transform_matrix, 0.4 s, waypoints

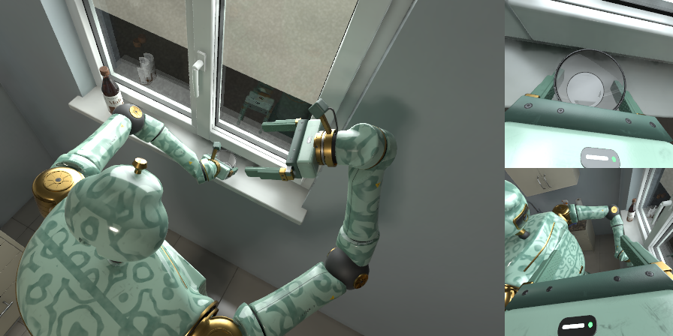R 328 -67 633, -35 81 -46, 92 39 -2, 110. L 542 187 51, 71 11 -70, 14 -99 -2, 91. Camera -29 -257 1191, 47 26 -84, 64 -76 12
right matrix: -0.163 0.922 -0.352 0.328 0.434 0.387 0.814 -0.067 0.886 -0.020 -0.463 0.633; gripper: 0.110
left matrix: 0.694 0.137 0.707 0.542 0.083 -0.990 0.111 0.187 0.715 -0.018 -0.699 0.051; gripper: 0.091

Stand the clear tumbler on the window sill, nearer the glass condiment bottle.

right matrix: -0.164 0.922 -0.351 0.328 0.434 0.387 0.814 -0.067 0.886 -0.019 -0.463 0.633
left matrix: 0.692 0.137 0.709 0.539 0.082 -0.990 0.111 0.186 0.717 -0.019 -0.697 0.072; gripper: 0.087
